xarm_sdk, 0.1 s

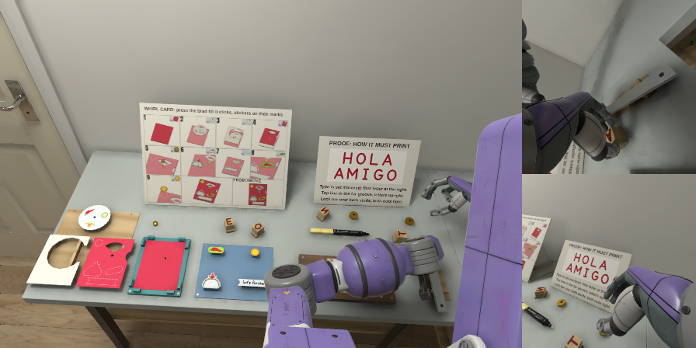R 603 -210 132, 6 49 -87, 98 14 14, 36, tips 15 21 125, 24 72 125, 6 72 125, -10 41 66. L 492 -162 35, 41 16 -90, -37 93 0, 29, tips 15 -24 124, 24 -69 125, 6 -68 125, -10 -40 66. Base. Camera -17 260 894, 67 -1 -74, 4 -100 5
right.set_servo_cartesian([603.2, -209.7, 131.9, 170.9, -27.9, 102.3])
right.set_gripper_position(322)
right.move_thumb(15.3, 20.9, 124.6)
right.move_index(23.7, 72.4, 125.2)
right.move_middle(6.2, 72.0, 125.3)
right.move_ring(-10.0, 40.8, 65.7)
left.set_servo_cartesian([492.2, -161.9, 35.4, 179.8, 26.0, -158.6])
left.set_gripper_position(259)
left.move_thumb(15.0, -24.2, 124.2)
left.move_index(23.7, -68.8, 125.5)
left.move_middle(6.0, -68.1, 125.0)
left.move_ring(-9.7, -40.0, 65.8)
base.move(0.0, 0.0, 0.0)

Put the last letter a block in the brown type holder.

right.set_servo_cartesian([603.2, -210.0, 132.1, 170.9, -27.9, 102.3])
right.move_thumb(15.4, 20.2, 124.6)
right.move_middle(6.2, 71.9, 125.2)
right.move_ring(-10.0, 40.8, 65.8)
left.set_servo_cartesian([494.4, -161.2, 29.8, 179.8, 26.0, -158.6])
left.set_gripper_position(199)
left.move_thumb(15.0, -28.1, 124.2)
left.move_index(23.7, -63.9, 125.5)
left.move_middle(6.0, -64.6, 124.9)
left.move_ring(-9.8, -40.6, 65.2)
